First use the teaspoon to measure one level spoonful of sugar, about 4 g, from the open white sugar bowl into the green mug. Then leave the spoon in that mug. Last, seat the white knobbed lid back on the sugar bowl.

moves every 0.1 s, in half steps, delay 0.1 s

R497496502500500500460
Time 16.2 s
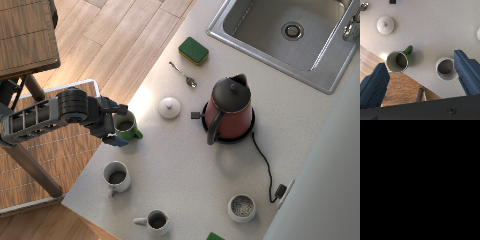C568 R448867398539592510518503402094e352866398

R502502506499502498460
R507508512500504497460e490496503
R516522525501508494500e490500503
R530536540501516492500
R541550552500522490460
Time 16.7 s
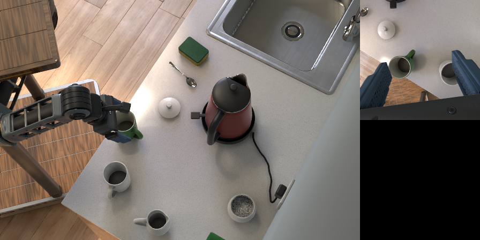C568 R451871402542591508513503401083e351866398

R550558560500526490460e508514497
R554564562500530490460e513500498
R554562562498534491462e528498494
R554560562498536491500e548502491
R554560562497536492500e564500489
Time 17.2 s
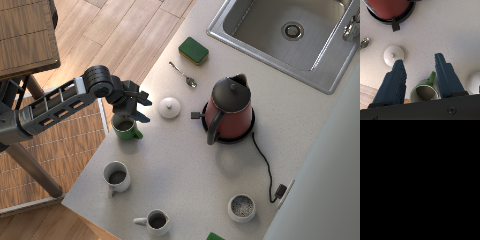C568 R466889418550587494485502401038e355869397

R552560563497536492500
R551558565496536491500
R549558566494536489500
R544558569493536488500
R538556571490534487500
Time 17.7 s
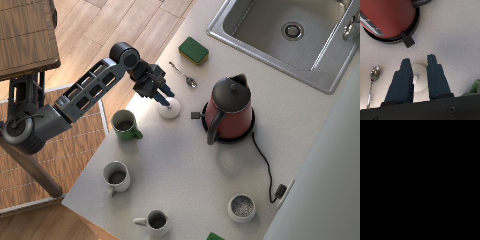C568 R482906436551582473452501412023e378869395

R532552573488532484500
R524550579485528484500e645518541
R517550582482526483500e651480559
R507548582480520480500e654450582
R496544585476516478500e657452600
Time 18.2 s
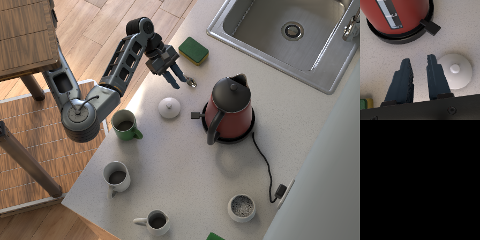C568 R490922458553568449430500428023e417870404

R489538578477510480500e646464618
R484538569478506481500e626472623
R480534557482504483500e608466634
R482532543486502488500e584464629
R486524528488500491500e558474601
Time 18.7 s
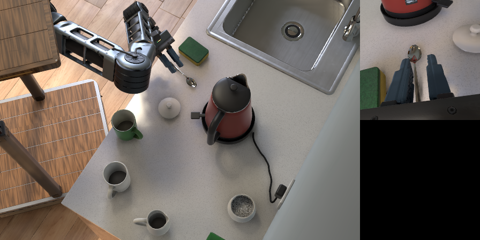C568 R487934478560545434426500433023e455860437

R491518514494502495500e534490562
R495512504499502498500e514500525
Re503502508
hold
hold
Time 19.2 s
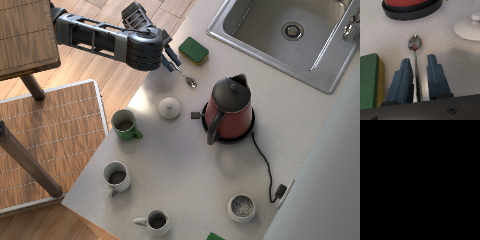C568 R485938481561540432426500433023e464857452

R497496500
hold
R496494501
hold
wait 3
R503498500
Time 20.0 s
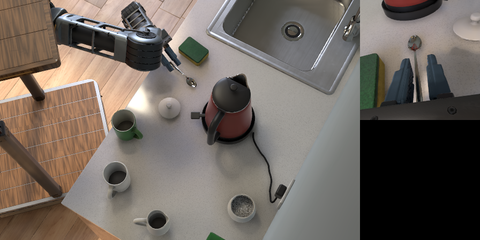C568 R485938481561541432426500433023e463856452

R507500500
R510500500
R510500500
R508500501
R506502501
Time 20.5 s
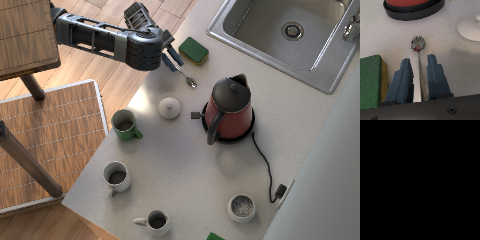C568 R488938481561541432425500433023e464856452

R503506500
R500508500
R497508500
R497508500
R498508501
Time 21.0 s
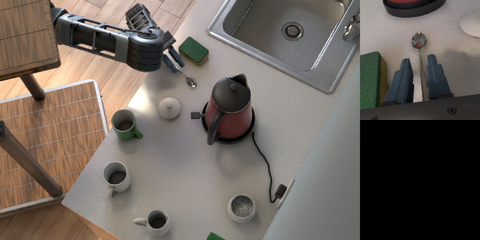C568 R488941481561541432425500433023e464858453

R498508501500502500500
R497506500
R497496500
hold
hold
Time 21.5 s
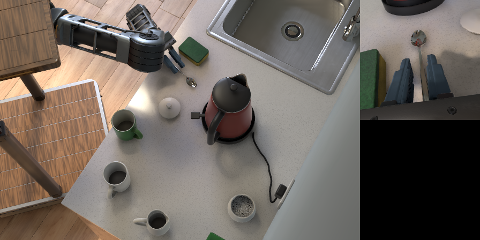C568 R488942481560540431425500434023e465860453

hold
hold
hold
R498498501500500500477
hold
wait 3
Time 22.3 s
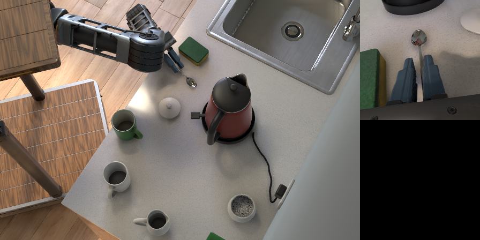C568 R489942481560541431425500434010e465860453

R499496498
hold
hold
R497496500
R497488500
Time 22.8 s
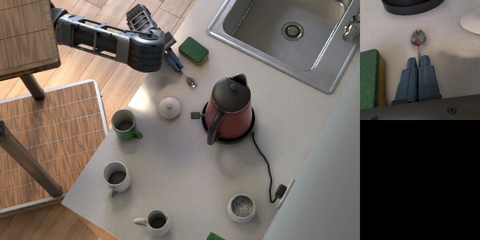C568 R489942481560541431425500434006e465860453

R497476500
R498458501
R499440498
R496430491508506507500
R491432484517514512500
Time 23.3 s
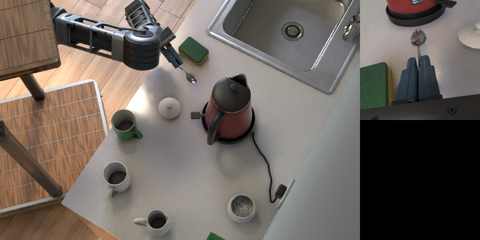C568 R488932481560542432425500434006e462853451

R488450477522522516500
R486470468526524518500
R482480459528526517500
R479484451529526516500
R479486441532524516500e414504412
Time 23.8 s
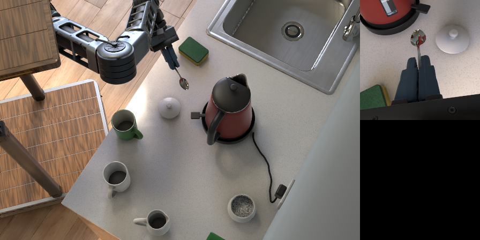C568 R485922472536566434412500452006e446840435

R478486427531522514500e403526403
R479488416527516512500e393546400
R483488408523510508500e389550411
R490488403516504505500e391530431
R498486400510496503500
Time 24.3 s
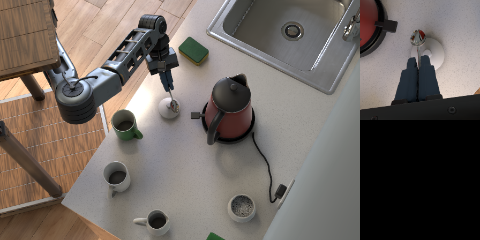C568 R480919449518585450406500466006e419847410

R503486400506488501500
R508486400503484500500
R515486399499480498500
R524486402496476498500
R530488403495472496500
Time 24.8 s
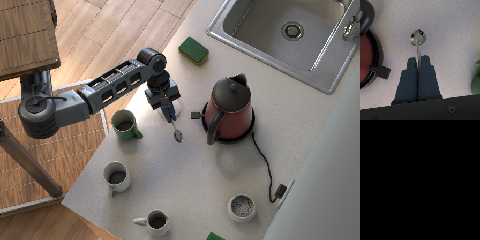C568 R483916420523587456412500453006e394849401

R533488403494470495500
R537488405492468493500
R543490408494466492500
R547490410493464490500
R553490413493462490500
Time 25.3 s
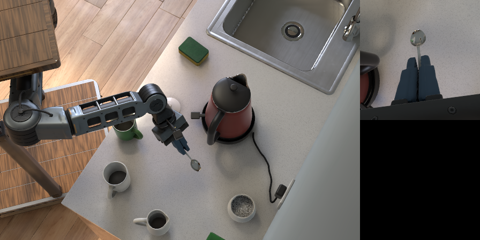C568 R494914393539583461429500429006e382855398

R555492417493462490500
R559494419494462489500
R563494421494460489500
R564496425494460489500
R561500435496464491500
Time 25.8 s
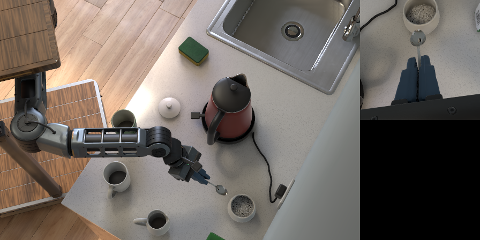C568 R508913371556578473457500410006e384865396

R555504447497470492500
R539504466498478494500
R522506483500488497500
R510504497499494498500
hold
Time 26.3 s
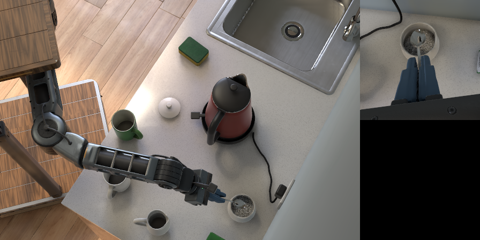C568 R520915357565574487480500402006e396876397

R498496504500500500500
hold
hold
R500494503499500506500
R502492503498500514500
R504488505494498525500
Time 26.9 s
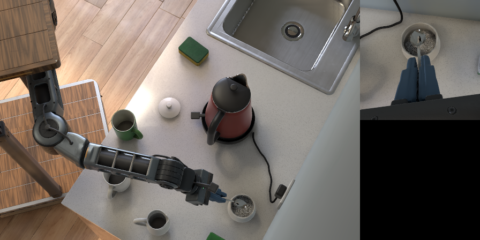C568 R520916358565575487481500402006e398875397

R505488506492498533500
R508486507491500539500
R508488507489500543500
R508496507489502543500
R509506506487504540500
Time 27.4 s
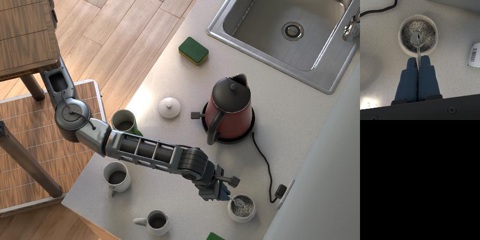C568 R523914359538591482484487402006e417865405

R510516503487504532500
R507524500491504524500
R505524496495504514500
R505522496
R502520493498498494500
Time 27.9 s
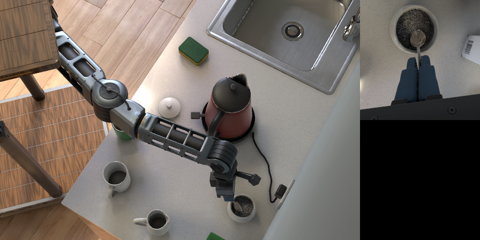C568 R526920359512596475486476404006e440867419

R504518495500496487500
R504510495506496481500
R505506496509496478500
R504504495510496477500
R503500498512496476500
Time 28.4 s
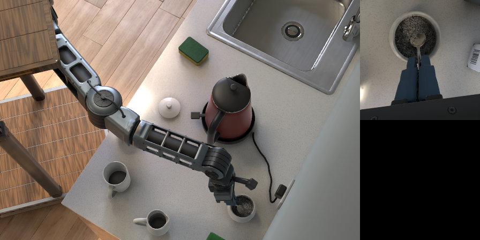C568 R527925358524594477486480403006e433870414

R500494497512496476500
R497488500512498476500
R494480499513498478500
R492472499512498479500
R486470501507500482500
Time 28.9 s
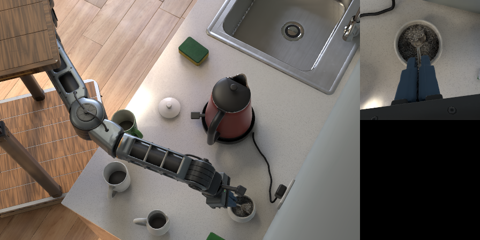C568 R528924356545589489486495401006e422873406

R481470502504500485500
R482480503502500479500
R482494506500500473500
R481498504497498470500
R484498505496498471500
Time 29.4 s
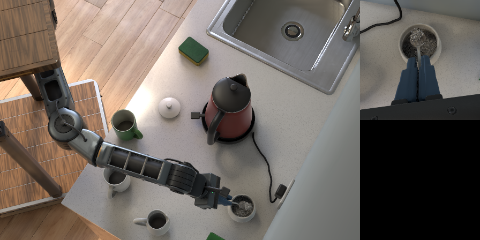C568 R525919356559580491485500401006e405876399

R486500505496500471500
R489498506497500470500
R491494504497500470500
R492494503494500469500
R494492505494500469500
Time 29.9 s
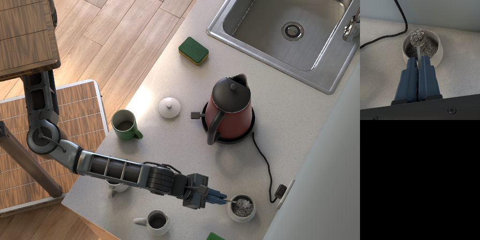C568 R521919357581558488485500401006e389888396

R495492504497500472500
R495492504498498477500
R494492502497500480500
R497492502499500486500
R496494501498500491500
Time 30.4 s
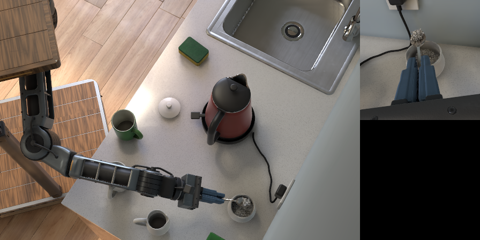C568 R520918357592536487485500401006e381900397

hold
hold
hold
hold
hold
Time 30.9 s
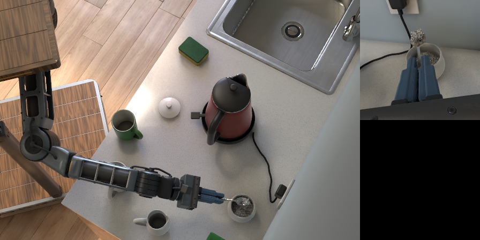C568 R520918357593533486485500401006e380903398

R498494504
hold
hold
hold
R495490504500498500500
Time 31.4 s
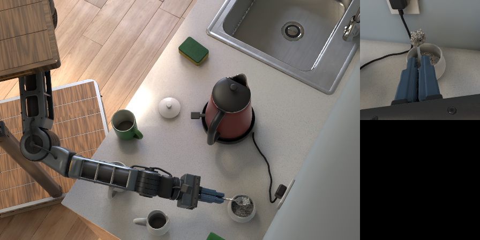C568 R520918357593533486485500401006e380902398

R493486508500494500500
R485486514500490500500
R477488520500486500500
R468488527500480500500
R458490531500476500500
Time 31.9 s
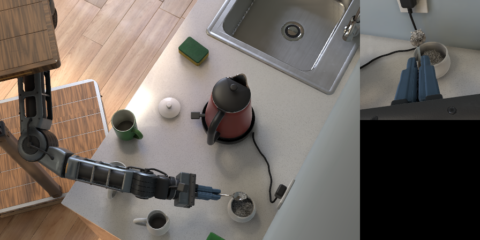C568 R517916361594533495494500400006e378904398

R451490534500472497500
R447490539500470497500
R444492539500470500500
R445494536500468500500
R445492533500468500500
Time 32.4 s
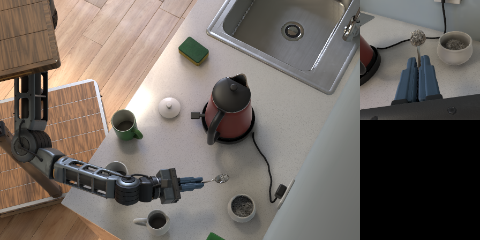C568 R504915369593533517518500402006e371912401

R443494535500468500500
R442492533500468500500
R441492531501468502500
R441492531501470502500
R440492530500470500500
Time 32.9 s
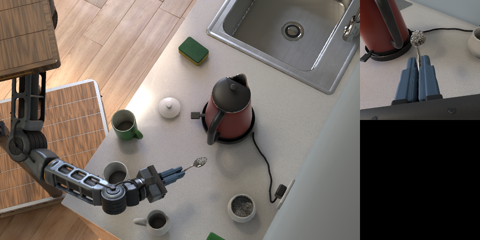C568 R488914379583533546549500413006e366914402

R440492530500468500500
R439492528500468500500
R439492528500468500500
R437490529501468502500
R436490531501468502500
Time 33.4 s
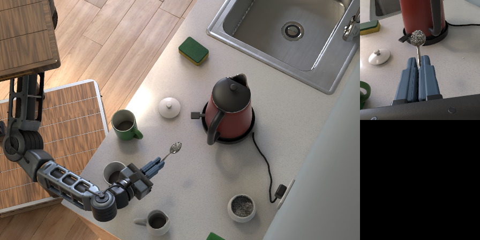C568 R473913386568533566570499428006e364913402

R434492532500468500500
R432492533500470500500
R430492537501470502500e484494499
R431494541501468502500e481494502
R431494544500468500500
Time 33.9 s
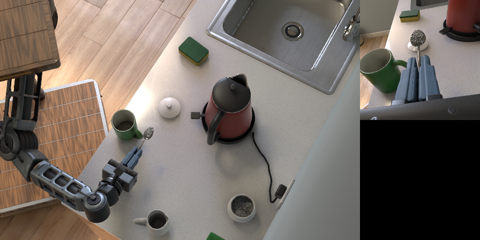C568 R454911396544532584589500454006e360912402

R438496544500470500500e480498503
R445498541501474502500e473480498
R455500533501478502500e474468495
R466500525501482502500e481468494
R478498517500488500500e489480496
